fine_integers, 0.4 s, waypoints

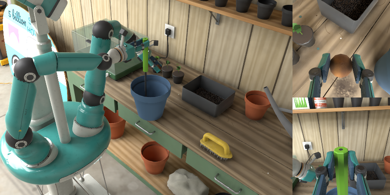R 218 390 1337, -1 100 0, 100 1 0, 23. L 116 606 1073, 56 39 -73, 56 -83 0, 40. Camera 1077 -462 1938, -56 57 -60, 71 70 0
21826,39004,133725,-12009,-12087,-12075,2343,11580,60582,107278,-26083,-8045,-10335,3963

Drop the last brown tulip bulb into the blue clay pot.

21830,39020,133713,-12005,-12105,-12086,1212,15777,55608,113841,-28755,-1591,-11542,3085
